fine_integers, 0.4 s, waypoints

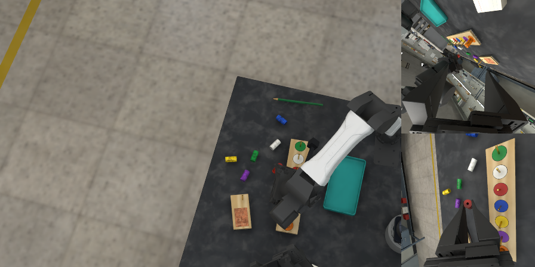R 354 -115 94, 42 -44 -79, -90 -7 -44, 15. L 301 141 119, 16 -85 -50, 79 42 -45, 75. Camera 342 571 1801, 13 -40 -91, -98 -17 -7
35371,-11548,9442,-20575,21467,-10134,1472,30113,14096,11901,9360,21235,-11014,7500

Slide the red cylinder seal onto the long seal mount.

32112,-12808,10353,-25881,17628,-11528,472,30085,14087,11876,9363,21242,-11019,7500
